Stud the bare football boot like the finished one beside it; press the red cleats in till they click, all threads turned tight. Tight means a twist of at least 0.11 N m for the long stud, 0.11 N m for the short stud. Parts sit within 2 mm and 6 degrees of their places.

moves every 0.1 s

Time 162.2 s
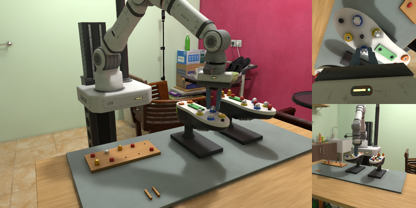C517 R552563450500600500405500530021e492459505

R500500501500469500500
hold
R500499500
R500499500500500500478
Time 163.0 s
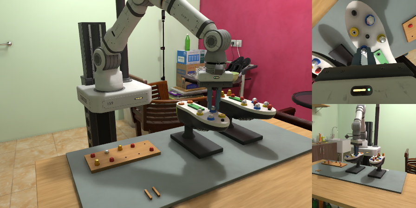C517 R552563450500600500400500503015e492459505

hold
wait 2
R500500500500522500500
R500500500500545500500
R500500500500553500500
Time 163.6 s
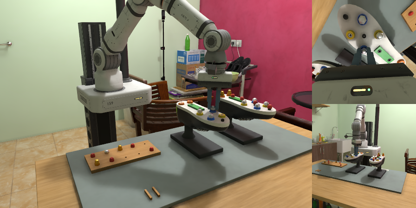C517 R552563450500600500406500535014e492459505

R500500500500553501500
R500500500500553501500
R500500500500554501500
R500500500500554501500
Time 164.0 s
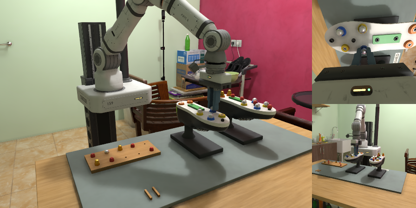C517 R552563450500600500460500592014e492459505

R500500500500553501500
R500500500500553501500
R500500500500554501500
R500500500500554501500
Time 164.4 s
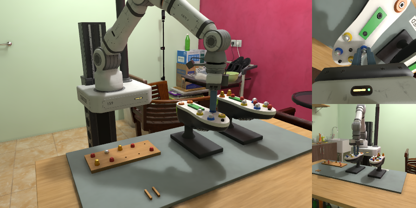C517 R552563450500600500539500592014e492459505

R500500500500553500500
R500500500500553500500
R500500500500554501500
R500500499500554501500
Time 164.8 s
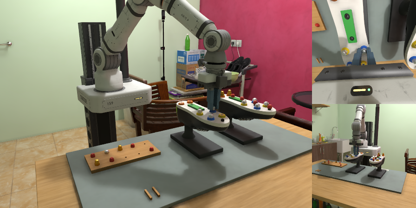C517 R552563450500600500593500536014e492459505

R500500499500553501500
R500500499500553500500
R500500499500554501500
R500500499500554501500
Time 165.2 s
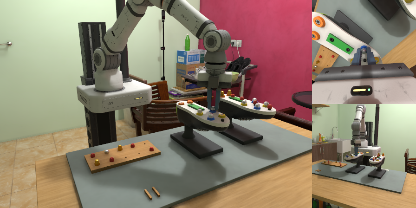C517 R552563450500600501591500458014e492460505

R500500499499553501500
R499500500499553501500
R499499500500554501500
R499499500500554501500
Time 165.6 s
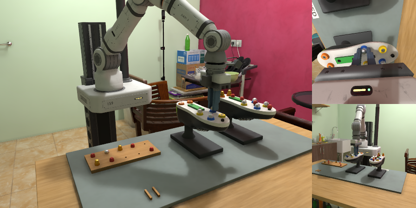C517 R552563450500600500532500405014e492459505

R499499500500553501500
R499499500500553501500
R499499500500550501510
R499499500500531501508
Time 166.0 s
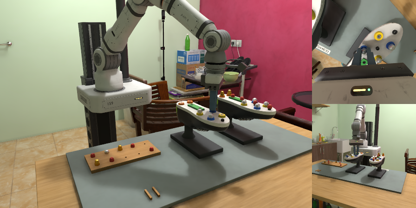C517 R552563450500600500456500410014e492459505

R499499500500511501500
hold
R501500500500496500500
R501500500500478500500
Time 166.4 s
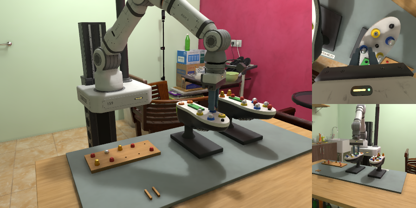C517 R552563450500600500449500414022e492459505

R500500500500458499500
R500500501500448499500
R499500500500446500500
R500500500500446500500
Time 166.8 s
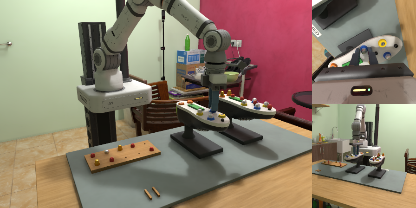C517 R552563450500600500518500402022e492459505

R500500500500447499500
R500500500500447499500
R499499500500447500500
R500499500500446500500
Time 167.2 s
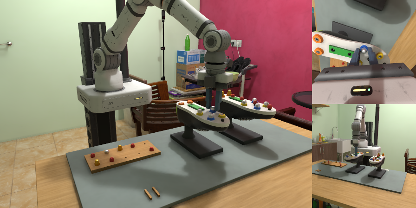C517 R552563450500600500583500444022e492459505

R500500501501446499500
R500500501501447499500
R500500500500447500500
R500500500500446500500
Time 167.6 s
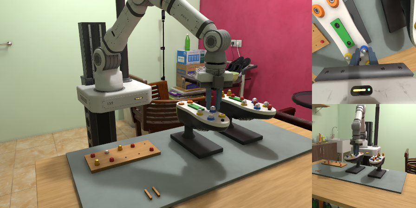C517 R552563450500600500598500521022e492459505

R500500500500446499500
R500499500500447499500
R499499500500447499500
R500500500500447499500
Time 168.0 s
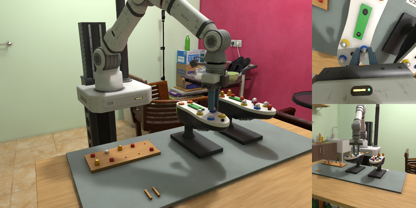C517 R552563450500600500552500585022e492459505

R500500500500447500500
R500500500500446500500
R500500500500446499500
R499500500500447499500
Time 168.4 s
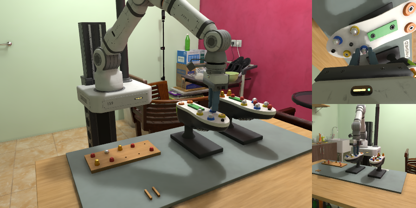C517 R552563450500600500474500597022e492460505

R499499500500447499500
R500499500500446499500
R500500500500446499500
R500500500499447500500
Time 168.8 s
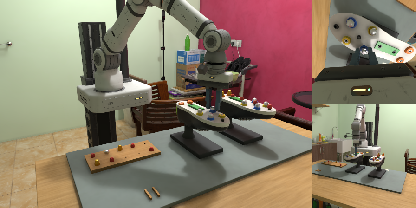C517 R552563450500600501412500548022e492459505

R500500500499451500500
R500499501500469500500
hold
R500500500500498499500
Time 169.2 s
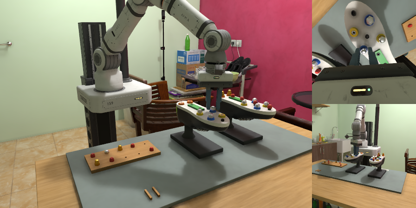C517 R552563450500600500400500503022e492459505

R500500500500500499478
R500500500500500500500
hold
hold
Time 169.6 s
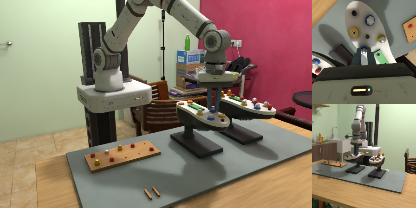C517 R552563450500600500400500503015e492459505

hold
hold
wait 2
R500499500500523500500
R500499500500545501500
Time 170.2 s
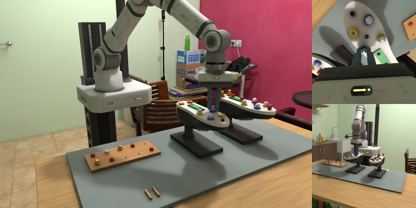C517 R552563450500600500401500516014e492459505

R500499500500553501500
R500499500500553501500
R500499500500553500500
R500499500500553500500
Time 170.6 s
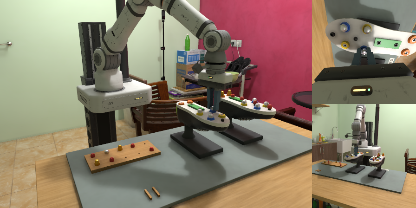C517 R552563450500600500442500582014e492459505

R500499500500554501500
R500499500500554501500
R500499500500553501500
R500499500500553500500
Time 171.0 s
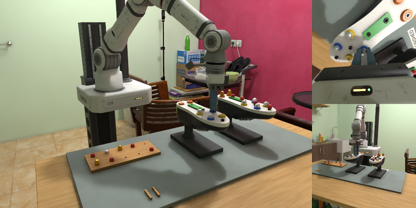C517 R552563450500600500519500598014e492459505

R500499500500554500500
R500499499500554501500
R500499499500553501500
R500499499500553501500
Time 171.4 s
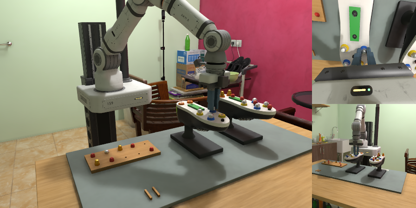C517 R552563450500600500584500554014e492459505

R500499499500554500500
R500499499499554501500
R500499499499553501500
R500499499500553501500
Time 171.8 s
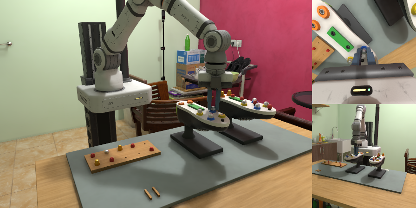C517 R552563450500600500597500477014e492459505

R499499499500554501500
R499499499499554501500
R499499499499553501500
R499499499500553501500
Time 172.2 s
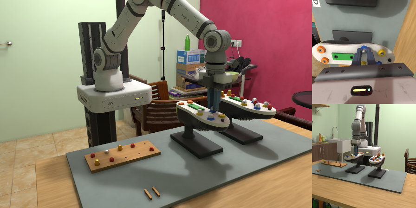C517 R552563450500600500551500414014e492459505

R499499499500554501500
R499499500500554501500
R499499500500553501500
R499499500500550501510
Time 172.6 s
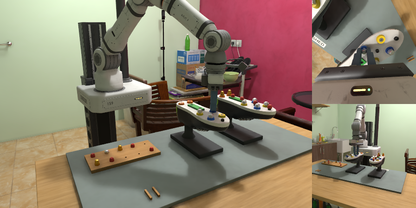C517 R552563450500600500473501404014e492459505

R499499500500531501507
R499499500500511501500
hold
R500500500500496500500
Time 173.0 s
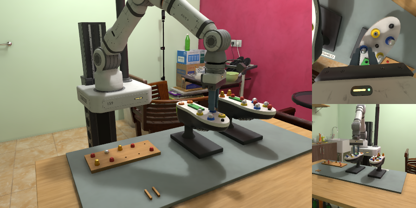C517 R552563450500600500447500415021e492459505

R500500500500477500500
R500500500500458499500
R500500501500449499500
R500500501500447499500
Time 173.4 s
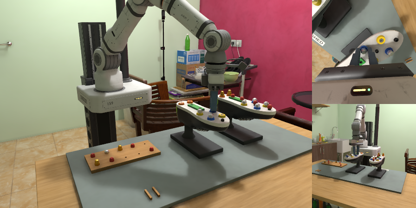C517 R552563450500600500497500400021e492459505

R500499500500446500500
R500500500500446500500
R500500500500446499500
R499500500500447499500
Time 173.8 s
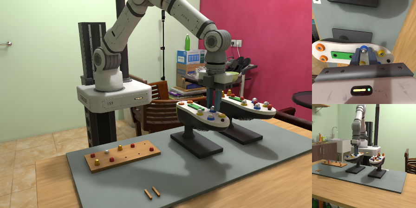C517 R552563450500600500571500429021e492459505

R499499500500447499500
R500499500500446500500
R500500500500446500500
R500500501500447500500
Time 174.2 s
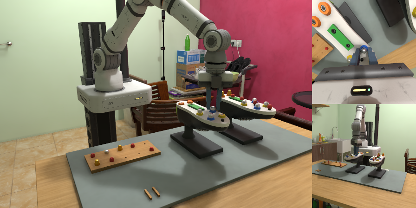C517 R552563450500600500600500502021e492459505

R500500500500447499500
R500499500500447499500
R500500500500447500500
R500500500500446500500
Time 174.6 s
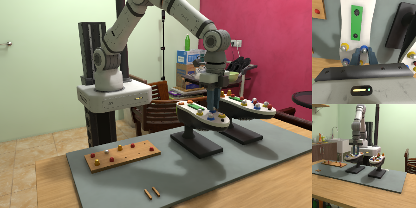C517 R552563450500600500568500573021e492459505

R500500500500446500500
R499499500500447499500
R500499501500447499500
R500500500500446500500
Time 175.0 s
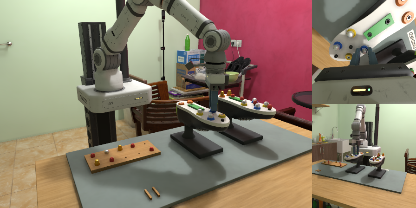C517 R552563450500600500495500600021e492459505

R500500500500446500500
R500500500500447500500
R500499500500447499500
R500500501500446499500
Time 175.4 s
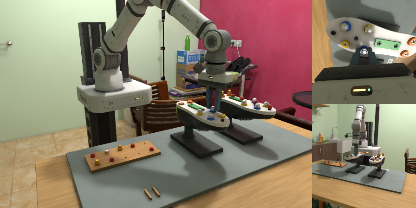C517 R552563450500600500424500565021e492459505

R499500500500446499500
R500500500500450500500
R500499500500469500500
hold
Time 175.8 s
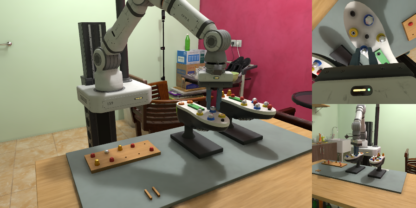C517 R552563450500600500400500504021e492459505

hold
R500500500500500500478
R500500500
hold
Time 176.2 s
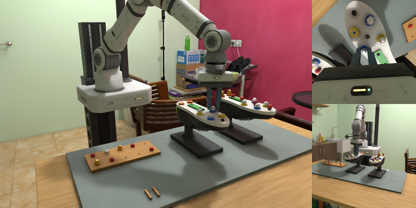C517 R552563450500600500400500503016e492459505

hold
hold
hold
R500500500500522500500
R500500500500544500500
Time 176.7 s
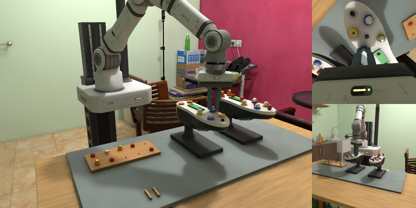C517 R552563450500600500401500515014e492459505

R500500500500552501500
R500500500500552501500
R500500500500553501500
R500499500500553501500
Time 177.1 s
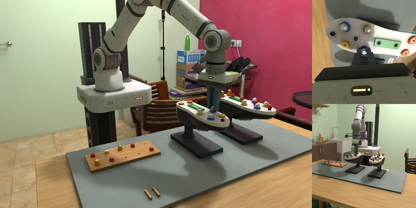C517 R552563450500600500441500581014e492459505

R500499500500552501500
R500499500500552501500
R500499500500553501500
R500499500500553501500
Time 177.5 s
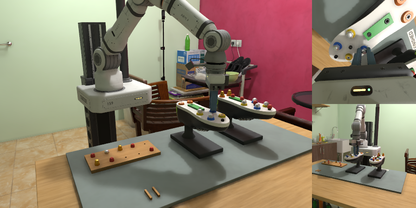C517 R552563450500600500516500599014e492459505

R500499500500552500500
R500499500500552500500
R500499499500553501500
R500499499500553501500
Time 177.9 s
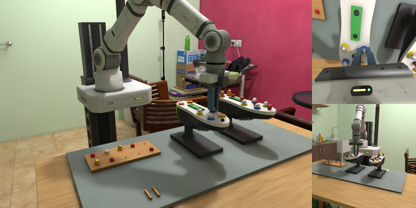C517 R552563450500600501582500558014e492459505

R500499499500552501500
R500499499499552501500
R500499499499553501500
R500499499499553501500
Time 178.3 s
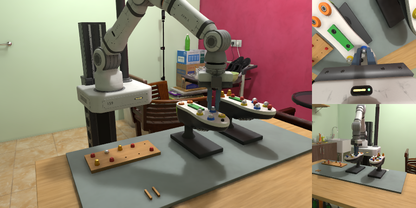C517 R552563450500600500599500483014e492459505

R500499499500553500500
R499499499500550500500
R499499499500540501500
R499499499500529501500
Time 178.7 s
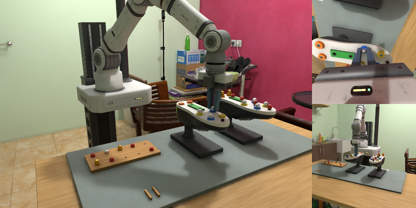C517 R552563450500600501564500423014e492459505

R499499500499519501500
R499499500499512500500
R500499500500507500500
hold
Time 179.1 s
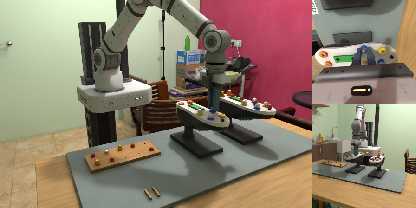C517 R552563450500600500547500412015e492459505

hold
R500499500500501500510
R500499500500501500508
hold
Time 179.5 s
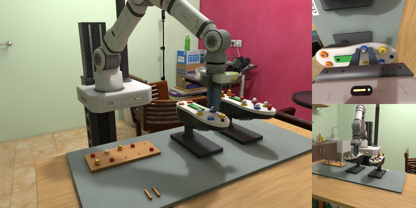C517 R552563450500600500547500412025e492459505

hold
hold
hold
R499494500
R499486500500498500500
